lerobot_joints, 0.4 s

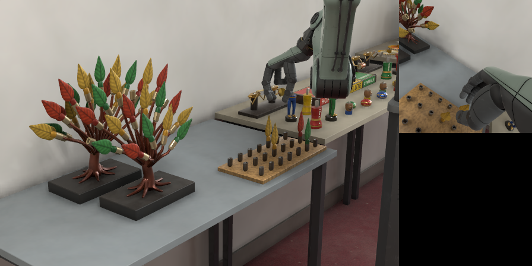R joints 69 20 90 34 -95 -49, 392 -442 209, 1 14 -99, 99 -16 -2, 28, tips 19 33 149, 31 80 150, 8 80 150, -13 48 80. Torso joints 751. Camera -334 1429 780, 45 -83 -33, -88 -47 -1
{"j1.pos": 68.5, "j2.pos": 20.1, "j3.pos": 89.5, "j4.pos": 34.5, "j5.pos": -94.6, "j6.pos": -49.3, "grip.pos": 24, "thumb_x.pos": 19.4, "thumb_y.pos": 32.9, "thumb_z.pos": 148.6, "index_x.pos": 31.1, "index_y.pos": 79.7, "index_z.pos": 150.0, "middle_x.pos": 8.1, "middle_y.pos": 79.5, "middle_z.pos": 149.8, "ring_x.pos": -13.4, "ring_y.pos": 48.0, "ring_z.pos": 79.7, "t1.pos": 751.1}

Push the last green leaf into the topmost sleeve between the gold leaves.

{"j1.pos": 75.8, "j2.pos": 20.8, "j3.pos": 81.5, "j4.pos": 33.9, "j5.pos": -86.9, "j6.pos": -61.5, "grip.pos": 24, "thumb_x.pos": 19.5, "thumb_y.pos": 32.6, "thumb_z.pos": 148.6, "index_x.pos": 31.1, "index_y.pos": 79.8, "index_z.pos": 150.0, "middle_x.pos": 8.1, "middle_y.pos": 79.4, "middle_z.pos": 149.8, "ring_x.pos": -13.4, "ring_y.pos": 48.0, "ring_z.pos": 79.8, "t1.pos": 751.1}
